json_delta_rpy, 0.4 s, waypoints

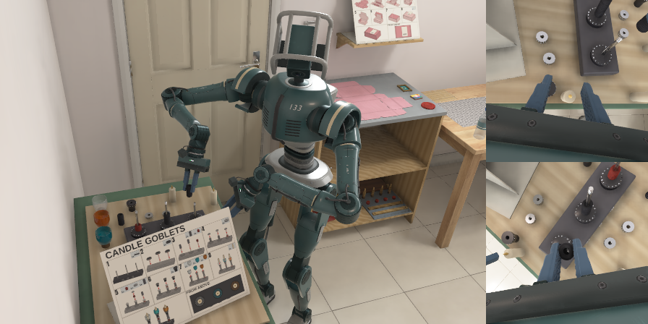R 466 -141 1025, 46 19 -87, 39 -92 1, 19. L 438 25 987, 46 -40 -79, -65 -76 1, 45. Base. Camera 1420 933 2115, -63 -54 -56, -67 75 3

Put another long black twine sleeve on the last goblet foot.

{"right": {"position": {"x": -15.0, "y": 23.0, "z": 8.5}, "rotation": {"roll": 0.0, "pitch": 0.2, "yaw": 0.1}, "grip": 0.10}}
